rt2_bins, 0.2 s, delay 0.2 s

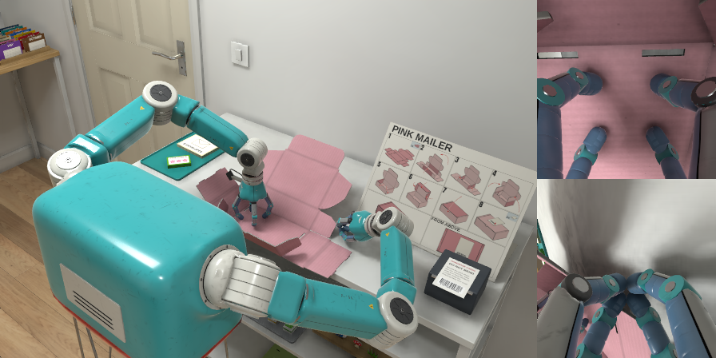R 560 -196 27, 24 77 -59, -79 -19 -58, 5, tips 0 -9 123, 9 0 123, 0 9 123, -9 0 123. L 454 50 15, -1 -1 -100, 72 69 -1, 53, tips 0 33 123, 33 0 123, 0 -34 123, -33 0 123. Base. Camera -483 -709 968, 66 50 -56, 61 -80 1

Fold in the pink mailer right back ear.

0 111 136 140 121 130 126 244 128 128 128 128 128 128 128 128 128 126 128 129 128 128 128 128 128 128 145 128 128 128 128 128 128 128 128 128 128 128 128 128 128 128
